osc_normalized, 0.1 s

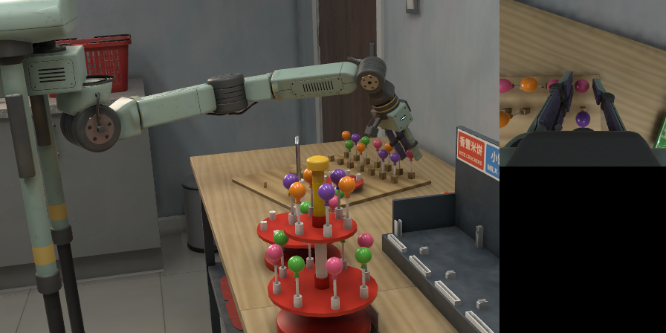R 1011 20 84, 47 16 -87, 32 -95 0, 34. Base. Camera 358 -1520 544, 14 95 -28, 98 -17 -6

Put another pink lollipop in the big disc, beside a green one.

[0.000, 0.000, 0.000, 0.000, 0.000, 0.000, 0.70, 0.000, 0.000, 0.000]
